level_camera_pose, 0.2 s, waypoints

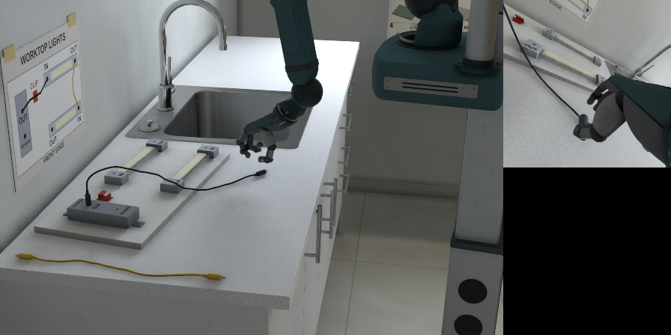R 10 766 1912, -13 99 -8, -78 -5 63, 15, tips 17 26 106, 17 68 108, 7 43 74. Base. Camera 818, 0 38 93, 100 0 0
R502692728487599492422495563015t500500500i500500500m500500500 B500500500

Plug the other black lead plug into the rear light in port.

R508696733486599490429497571015
